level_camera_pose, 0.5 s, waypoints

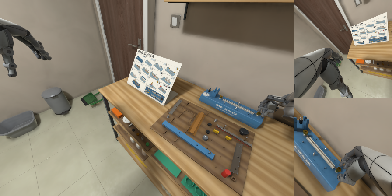R 641 474 436, 2 100 4, 50 -4 86, 23, tips 15 31 134, 26 70 135, 7 70 135, -11 44 71. L -374 155 357, 0 100 0, -6 0 -100, 104, tips 9 10 133, 25 -112 135, 6 -113 135, -11 -113 131. Base. Camera 569, 0 65 76, 100 0 0
R660618359502600504550496586023t500500500i500500500m500500500r500500500 L407539339500600500494500400104t500500500i500500500m500500500r500500500 B500500500

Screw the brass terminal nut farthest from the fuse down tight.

R659621361502600504549496587023
